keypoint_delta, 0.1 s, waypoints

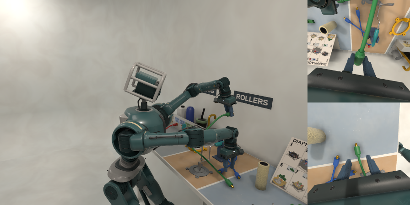R 432 608 998, 2 100 -6, -87 -1 -49, 45. L 483 345 1189, 33 94 9, -30 1 95, 25. Base. Camera 718, 0 23 97, 100 -1 0

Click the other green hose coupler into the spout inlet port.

R504502501502499502501500503 L499499499508500477493500523 B500500500
